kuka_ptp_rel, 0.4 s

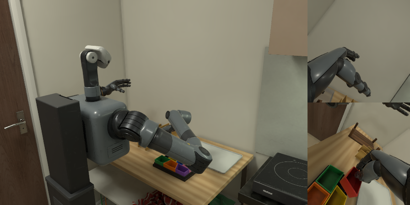R joints 35 47 -41 118 80 -68 -29, 477 -35 110, 0 5 -100, 4 100 5, 0, tips 17 41 123, 24 54 124, 6 52 124, -14 43 56. L joints -1 22 35 132 81 -54 42, 521 341 388, 49 -87 -8, -84 -44 -32, 96, tips 17 13 122, 29 -106 123, 6 -107 125, -18 -107 121. Torso joints 659. Base. Camera -517 -899 795, 69 66 -31, 68 -73 -3

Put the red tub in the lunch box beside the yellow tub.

R: PTP_REL {A1 0.75, A2 -1.54, A3 -1.30, A4 -2.67, A5 2.47, A6 -1.07, A7 -6.46}
L: PTP_REL {A1 -0.02, A2 -0.01, A3 0.04, A4 0.00, A5 0.05, A6 -0.01, A7 -0.03}
